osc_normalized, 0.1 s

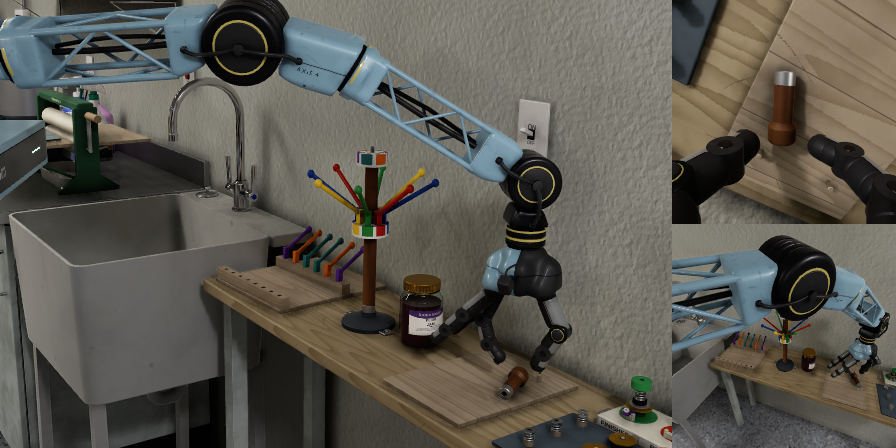R 963 -136 63, 0 -2 -100, -82 58 -1, 40, tips 0 -33 176, 30 125 157, 0 31 178, -30 123 159. Camera 579 -1423 612, 7 96 -25, 100 -7 1

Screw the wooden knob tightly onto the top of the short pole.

[0.000, -0.001, -0.016, 0.000, 0.000, 0.000, 0.46, 0.000, 0.000, 0.000, 0.000, 0.000, 0.000, 0.000, 0.000, 0.000, 0.000, 0.000, 0.000]
